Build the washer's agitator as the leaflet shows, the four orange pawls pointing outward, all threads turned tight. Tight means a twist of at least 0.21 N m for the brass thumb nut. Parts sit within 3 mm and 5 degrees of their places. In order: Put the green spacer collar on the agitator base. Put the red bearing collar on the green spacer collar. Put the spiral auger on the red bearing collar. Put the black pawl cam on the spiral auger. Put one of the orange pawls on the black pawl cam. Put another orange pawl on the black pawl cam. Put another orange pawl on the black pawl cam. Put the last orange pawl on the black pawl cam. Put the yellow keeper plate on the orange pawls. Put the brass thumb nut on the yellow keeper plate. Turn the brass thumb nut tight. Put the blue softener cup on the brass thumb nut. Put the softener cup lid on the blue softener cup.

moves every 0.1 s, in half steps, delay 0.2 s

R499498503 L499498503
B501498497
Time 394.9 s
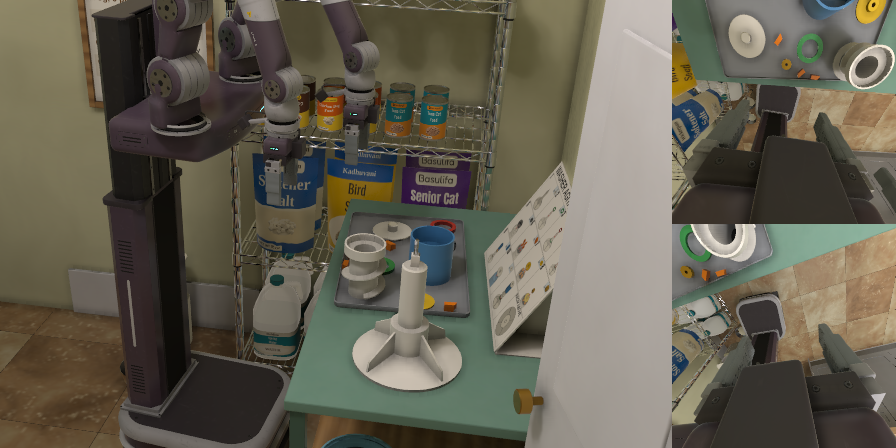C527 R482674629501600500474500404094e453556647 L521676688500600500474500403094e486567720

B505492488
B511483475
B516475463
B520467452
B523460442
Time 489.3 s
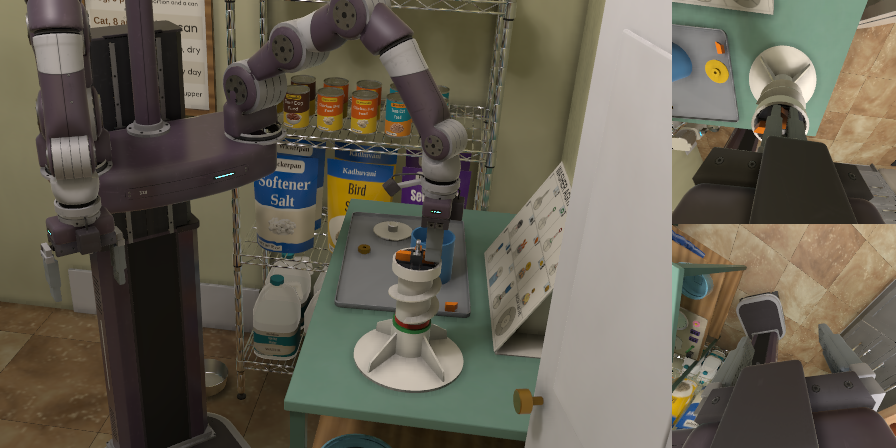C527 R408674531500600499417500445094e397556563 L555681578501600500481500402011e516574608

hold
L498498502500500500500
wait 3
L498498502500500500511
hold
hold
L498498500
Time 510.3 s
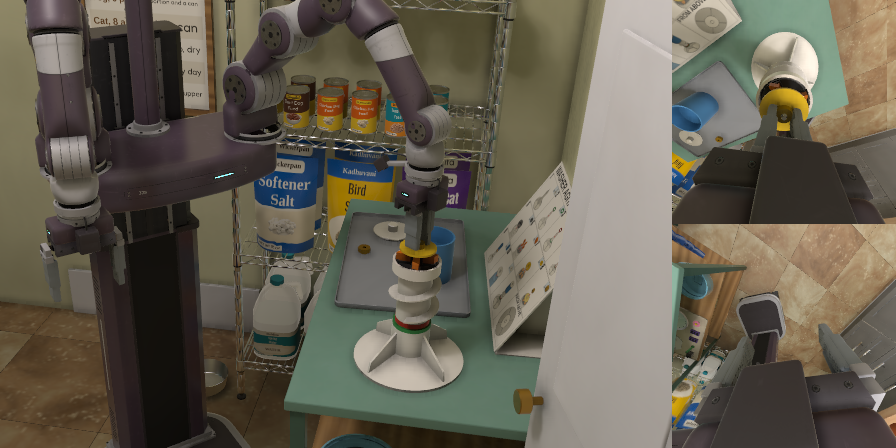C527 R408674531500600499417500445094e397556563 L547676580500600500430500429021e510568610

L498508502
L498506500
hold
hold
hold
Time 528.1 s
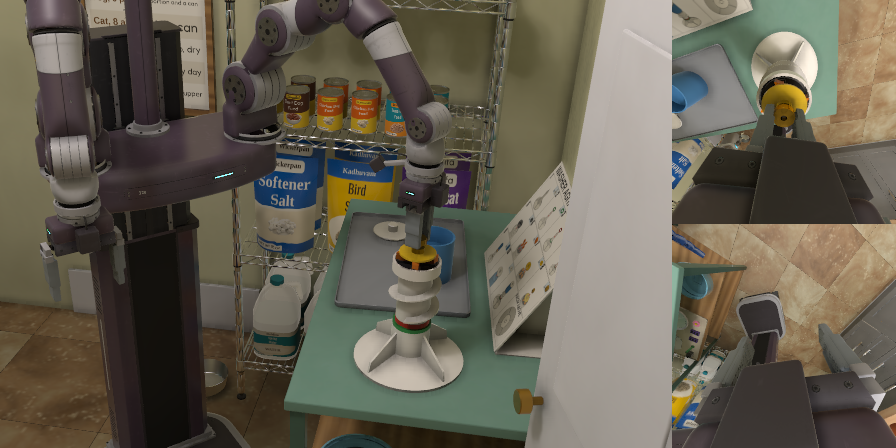C527 R408674531500600499417500445094e397556563 L547674580500600500447500415029e509568611

L500500496498616498500
L498500496498614500500
L498500496498616500500
L498500496498616500500
L498500496498616500500
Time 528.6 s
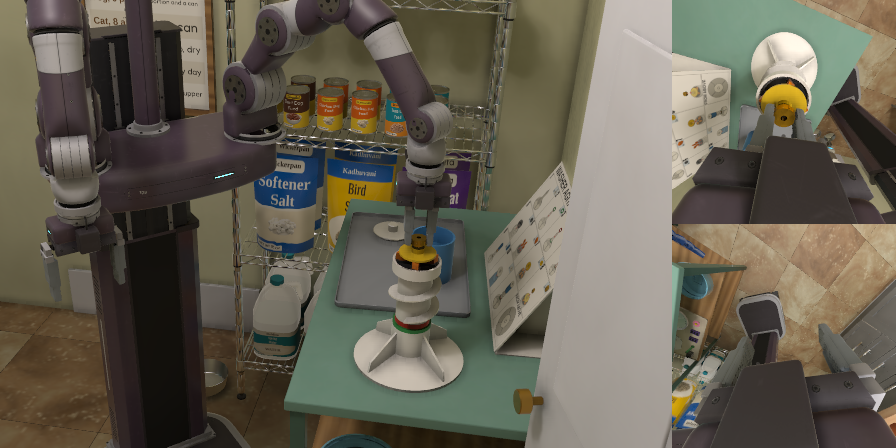C527 R408674531500600499417500445094e397556563 L548674580500600500401500512029e509569611

L496500496498616500500
L496500498498616500500
L496500498498614500500
L496498498498616500500
L494498498498616500500
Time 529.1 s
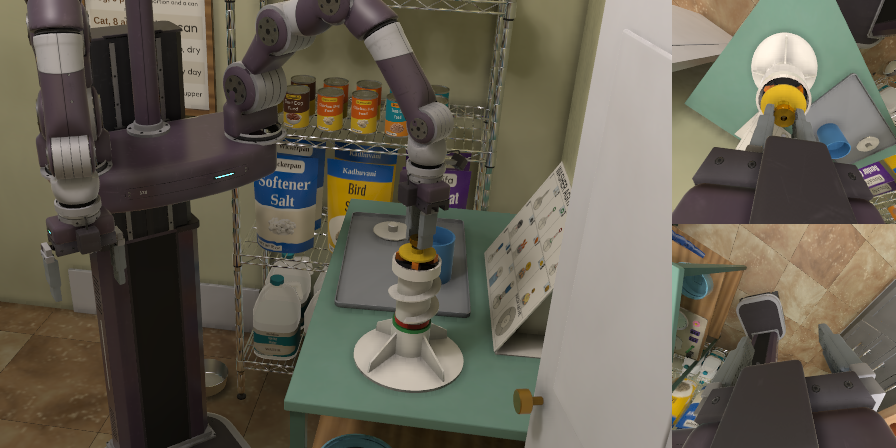C527 R408674531500600499417500445094e397556563 L548674580500600500460500592029e509569611

L494498498498608500500
L494498498498568500500
L494498500498528500500
hold
hold
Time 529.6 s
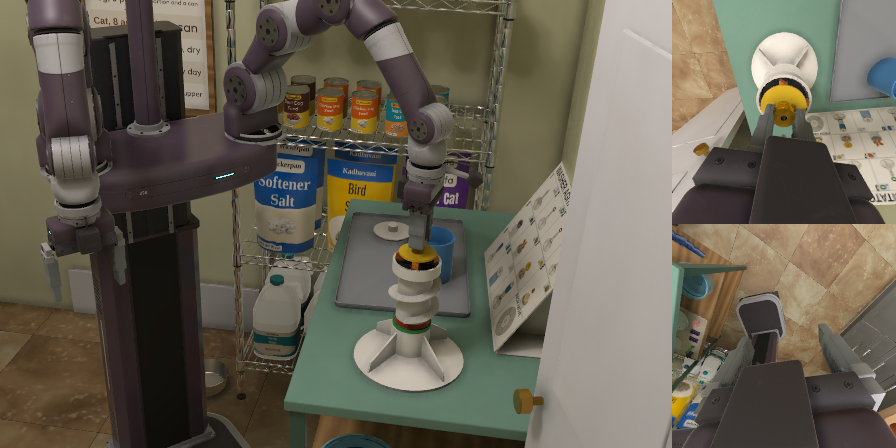C527 R408674531500600499417500445094e397556563 L548674580500600500540500592029e509569611

L496498500500500500500
hold
hold
hold
L498498500
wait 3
L498498500500500500510
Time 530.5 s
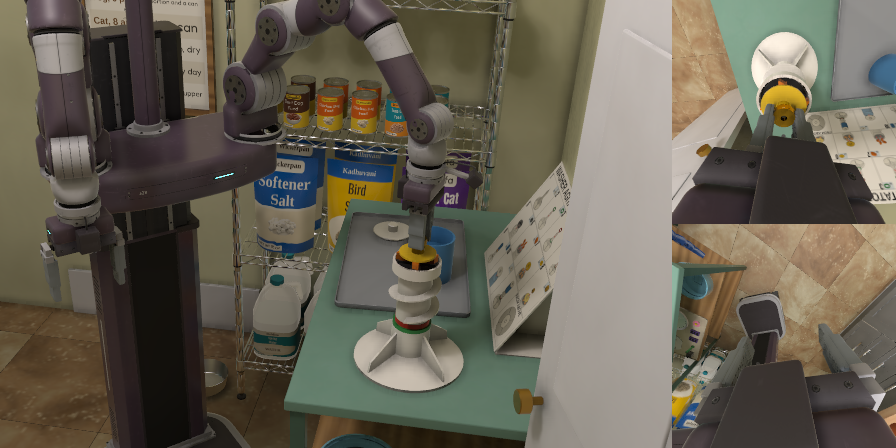C527 R408674531500600499417500445094e397556563 L548674580500600500541500591029e509569611

L498498500500500500509
hold
hold
hold
L496498502498472500500
L494498502498428500500
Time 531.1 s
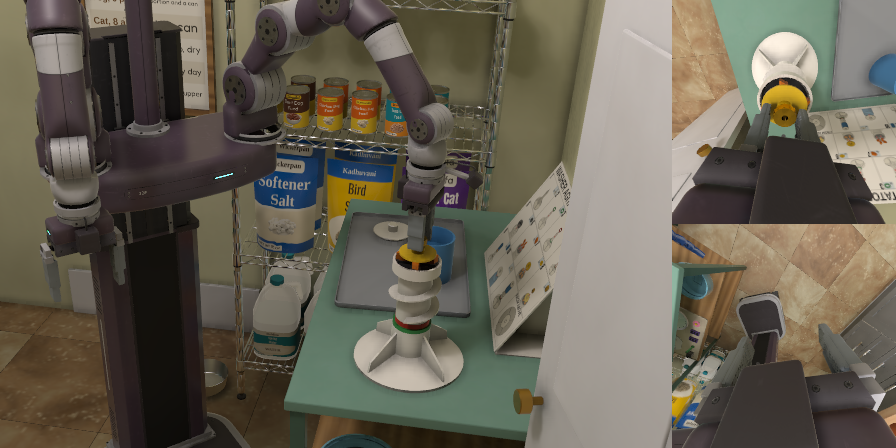C527 R408674531500600499417500445094e397556563 L548674579500600500541500591038e509569611

L496498502500398500500
L498498502500390502500
L498498502500390502500
L498498502500388500500
L498498502500388500500
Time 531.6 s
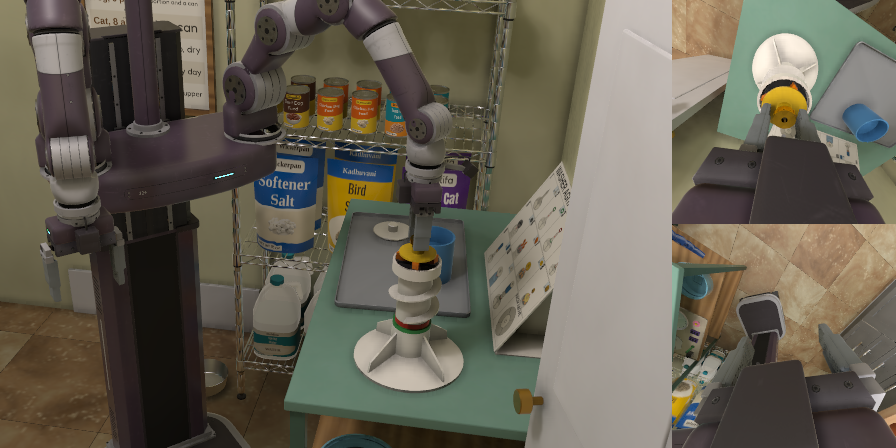C527 R408674531500600499417500445094e397556563 L547674579500600499479500598038e509569611

L498498502500390500500
L498498502500390500500
L498498500500390502500
L498498500500390502500
L500498502502390502500
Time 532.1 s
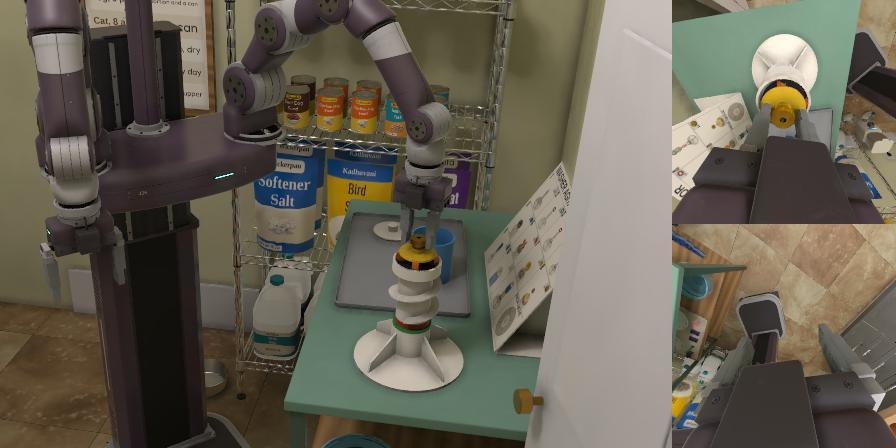C527 R408674531500600499417500445094e397556563 L547674580500600499406501535038e509569611

L498498502502388500500
L498498502500388500500
L498498502500388500500
L498498502500390500500
L498500502500390500500
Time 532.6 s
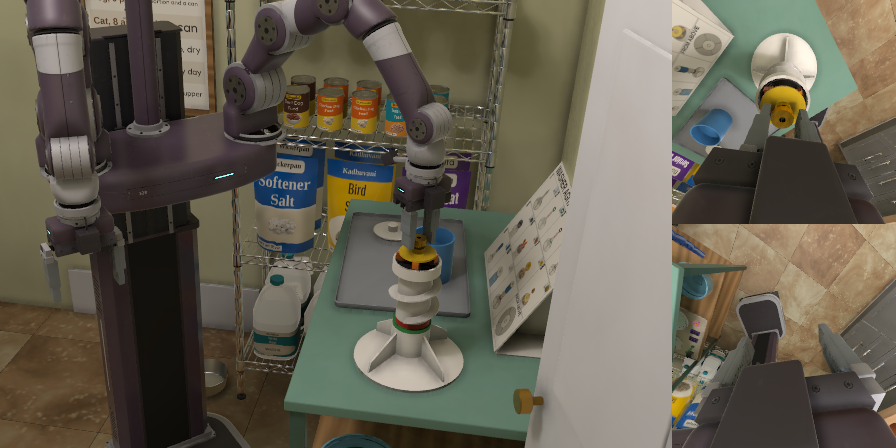C527 R408674531500600499417500445094e397556563 L547674579500600500421500439038e509569611

L498500502500390500500
L500498502500388502500
L498498500498390500500
L498498500498390500500
L498498502500390500500
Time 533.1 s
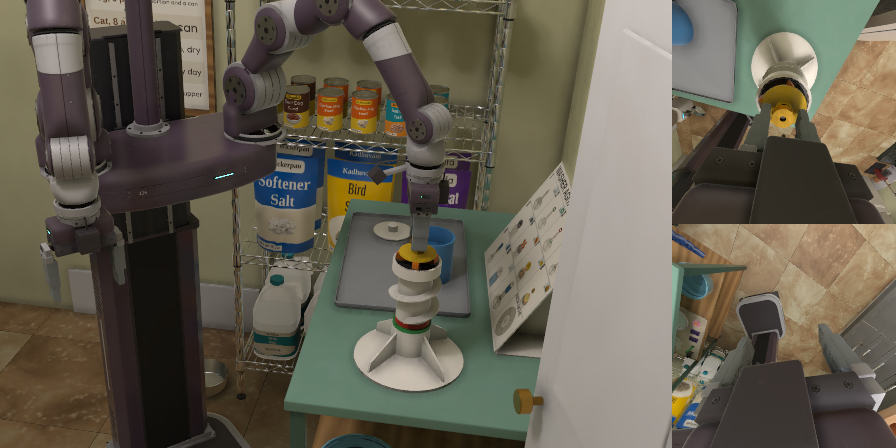C527 R408674531500600499417500445094e397556563 L547674580500600500509500400038e509569611

L500498502500390500500
L498498502500390500500
L498498502500388500500
L498498502500390502500
L498498500500388500500
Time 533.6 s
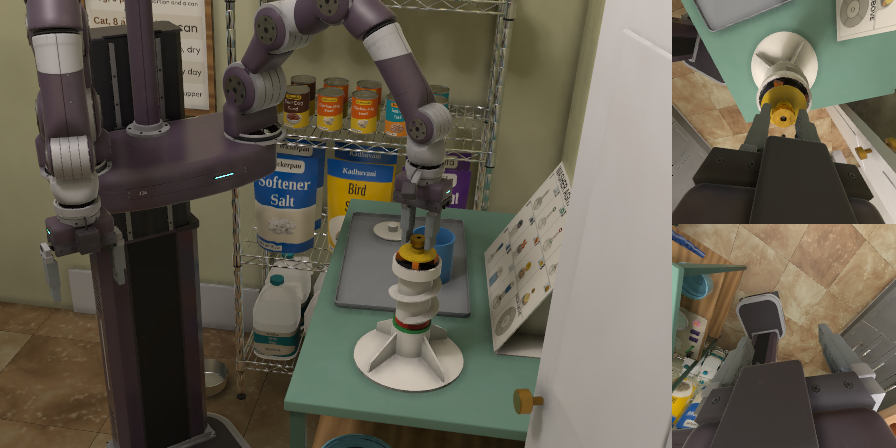C527 R408674531500600499417500445094e397556563 L547674579500600499589500454038e509569611

L500498500500390500500
L498498502500410500500
L498500502500440500500
L498500502500468500500
L498500502500488500500
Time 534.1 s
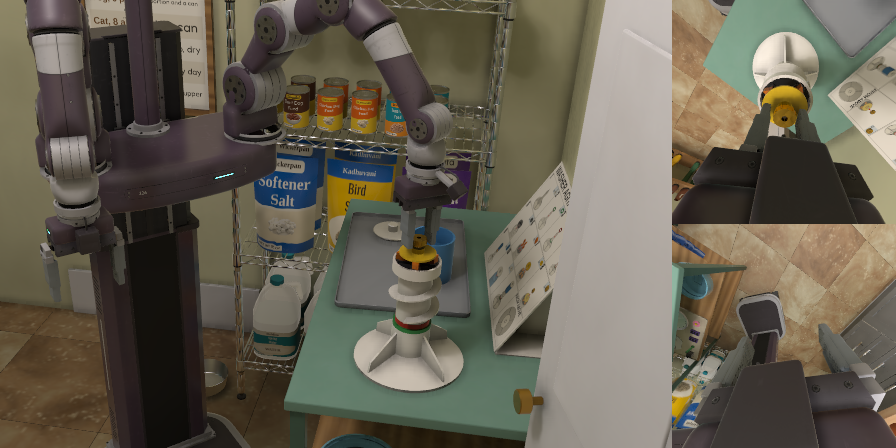C527 R408674531500600499417500445094e397556563 L547674579500600499589501546038e509569611

hold
L500498502500500500484
hold
L498498500
hold
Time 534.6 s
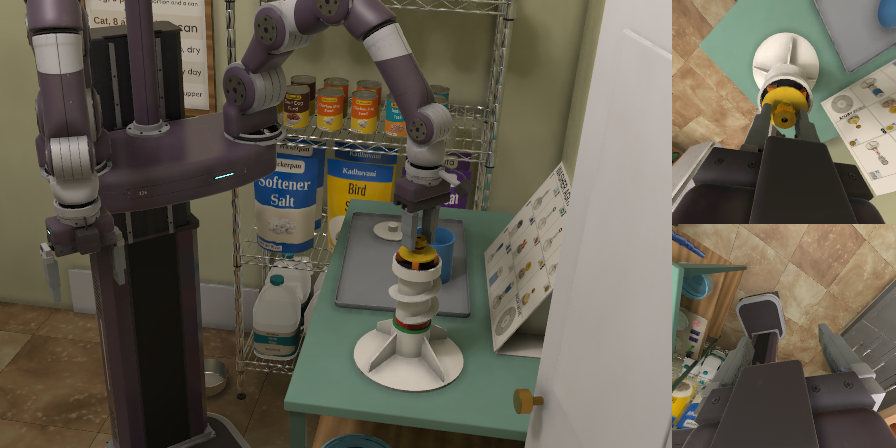C527 R408674531500600499417500445094e397556563 L548675580500600499581501559029e509569611

hold
L498498500500530500504
L498498500500574498500
L498498500500604498500
L498498500500612500500
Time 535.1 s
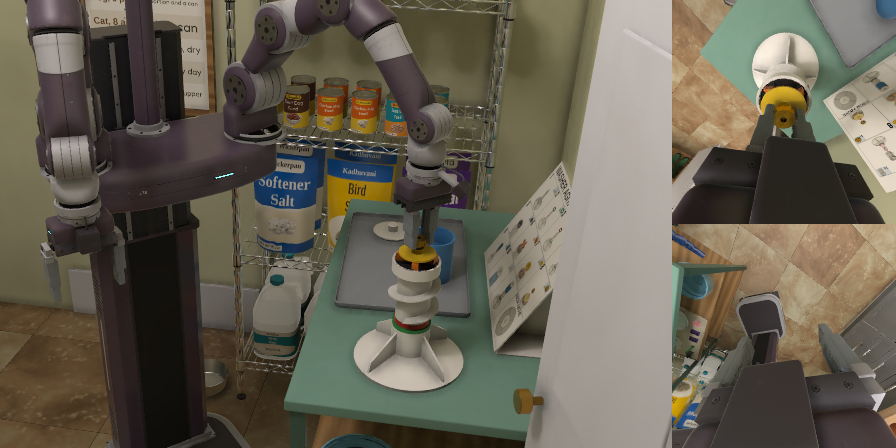C527 R408674531500600499417500445094e397556563 L548675580500600499588501547029e509569611

L498498500500614500500
L498498500498612498500
L498498500498594500500
L498498500500564500500
L498498500500544500500
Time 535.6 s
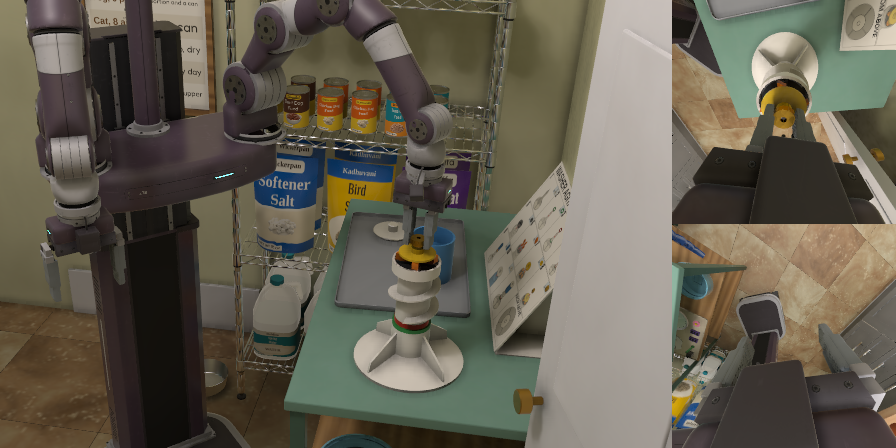C527 R408674531500600499417500445094e397556563 L547675580500600499587500450029e509569611

L498498500500538500500
L498498500498538500500
L498496500498538500500
L498496500500556498500
L498496500500586498500
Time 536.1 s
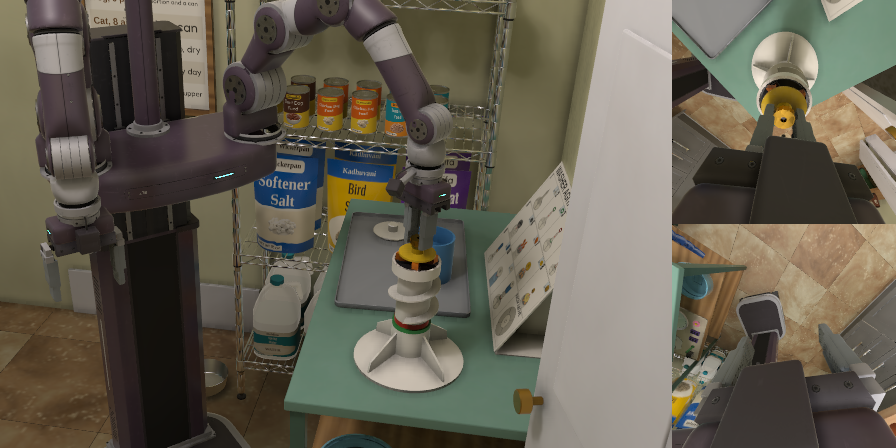C527 R408674531500600499417500445094e397556563 L547675580499600499560500420029e509569611

L498496500498606500500
L498496500498612500500
L498496500498614498500
L498496498498614498500
L498496498498594500500
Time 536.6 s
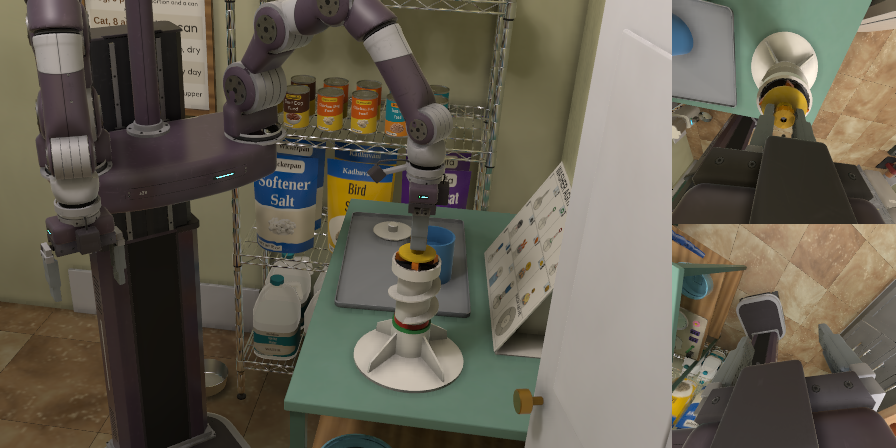C527 R408674531500600499417500445094e397556563 L547675580500600500480500402029e509569611

L498496498500564500500
L498496498498544500500
L498496498498538500500
L498496500498538500500
L498496498498538500500
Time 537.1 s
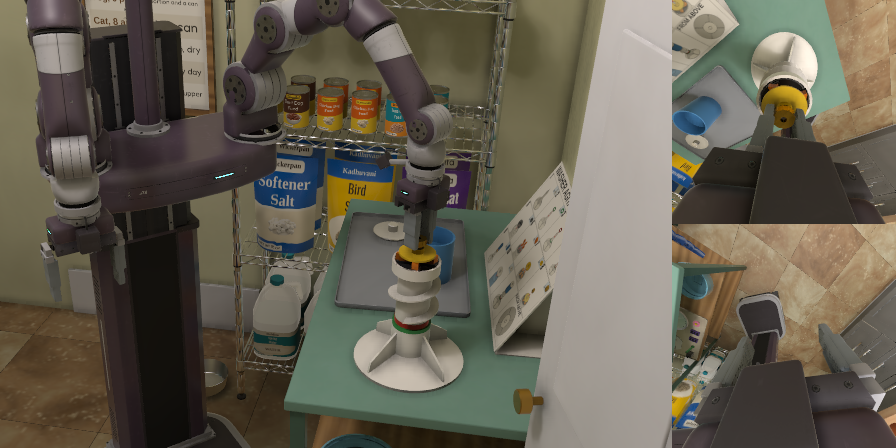C527 R408674531500600499417500445094e397556563 L547675580500600500424500435029e509570611

L498496498498556500500
L498496498498586500500
L498496498498606500500
L498496498498612500500
L498496498498612500500
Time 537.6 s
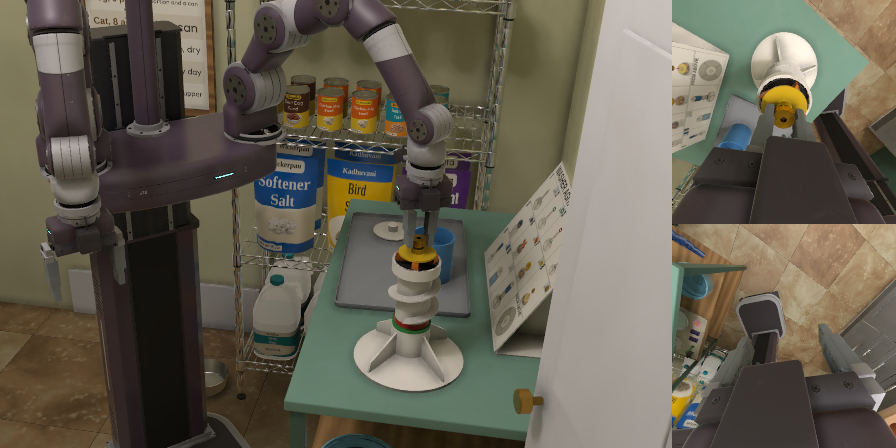C527 R408674531500600499417500445094e397556563 L548675580500600500401500487029e509570611

L498496498498614500500
L498496498498614500500
L496496498498612500500
L496496498498612498500
L498496500498614500500
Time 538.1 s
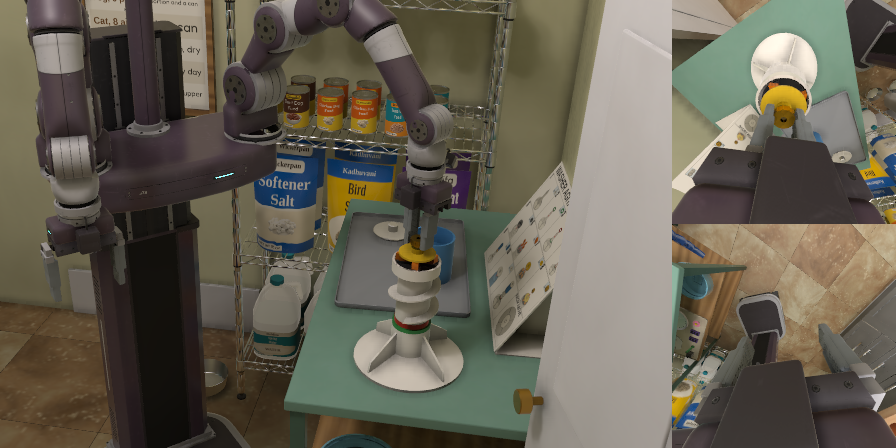C527 R408674531500600499417500445094e397556563 L548675580499600500438499578029e509570611

L498496500498614500500
L496496502498612500500
L496496502498586500500
L496496502498542500500
hold
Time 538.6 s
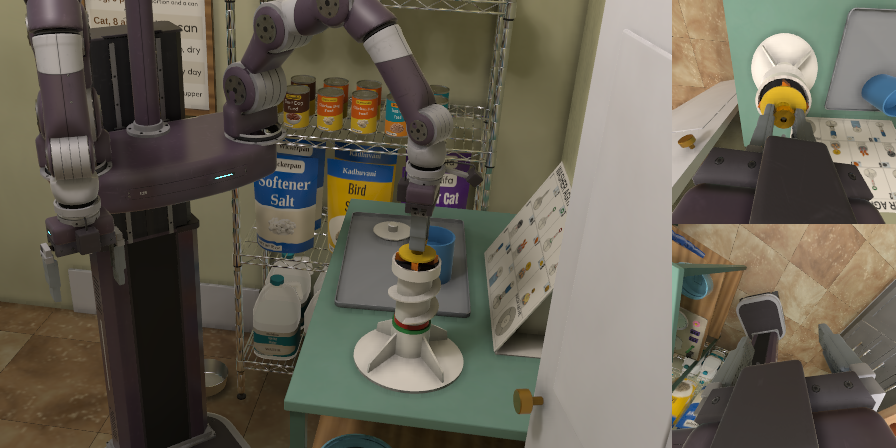C527 R408674531500600499417500445094e397556563 L548675579500600500533500595029e509570611

hold
L496496502498498500510
L496496502498498500509
L498496502
L498498502500500500500
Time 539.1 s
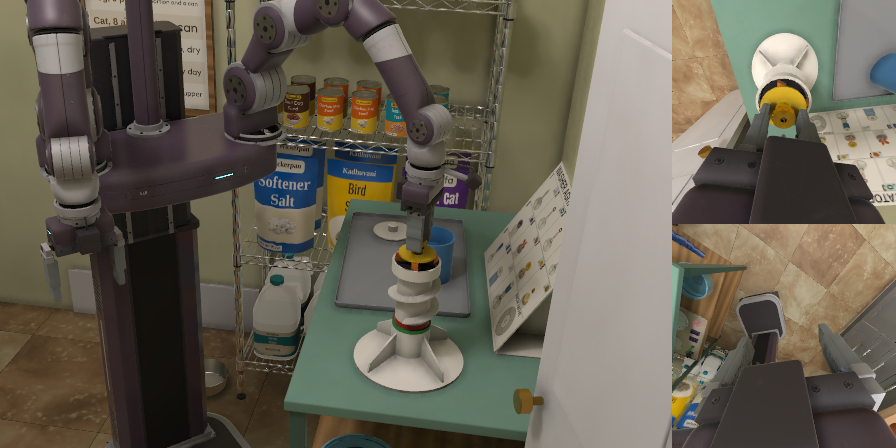C527 R408674531500600499417500445094e397556563 L547675579500600500542500591038e509570611

L500498500500490500500
L500498500500452500500
L498498502500412500500
L498498502500392500500
Re500500502 L498498502500388502500e506496496
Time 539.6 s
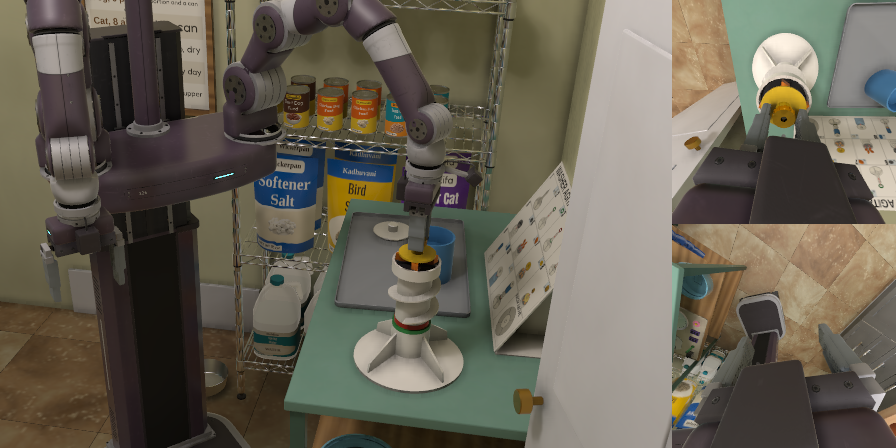C527 R408674531500600499417500445094e397556563 L548674579500600499520501598038e509569612

L498498502500390502500
L498500502502390500500
L498500502502388500500
L498498502500388500500
L498498502500390500500
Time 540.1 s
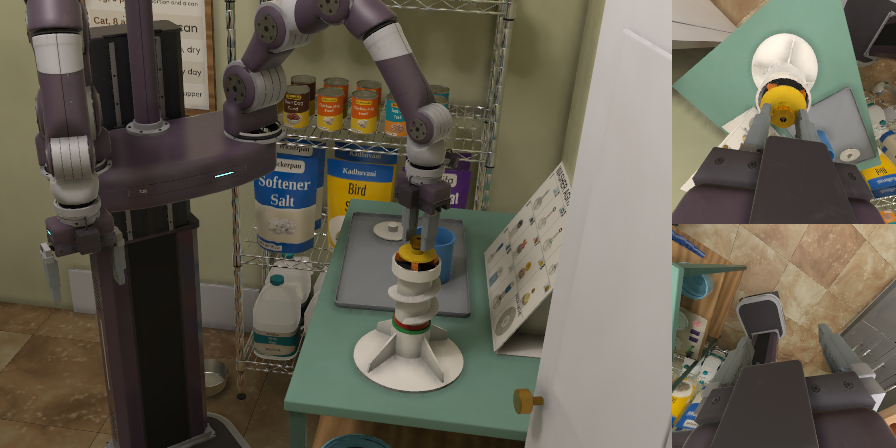C527 R408674531500600499417500445094e397556563 L547675579500600500428500569038e509569611

L498498502500390502500
L498498500500390502500
L500498502500390500500
L498498502500390500500
L498498502500390500500
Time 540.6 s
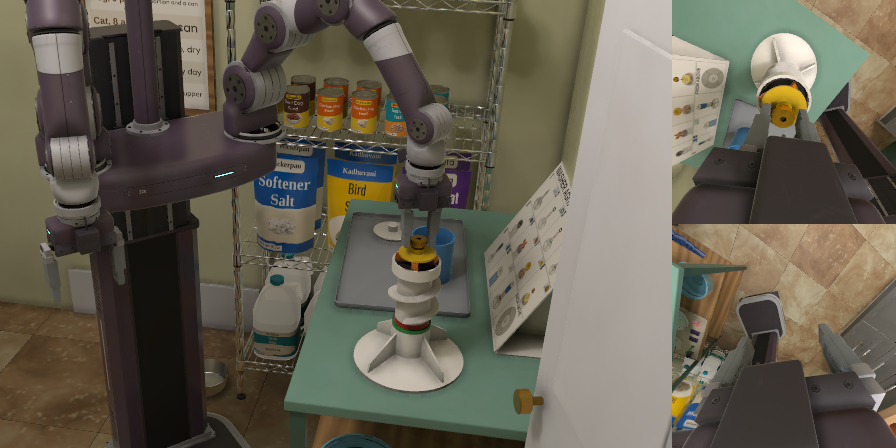C527 R408674531500600499417500445094e397556563 L547674579500600500403500476038e509569611

L498498502500388500500
L498498500500390502500
L498498500500390502500
L500498502500390500500
L500498502500388500500
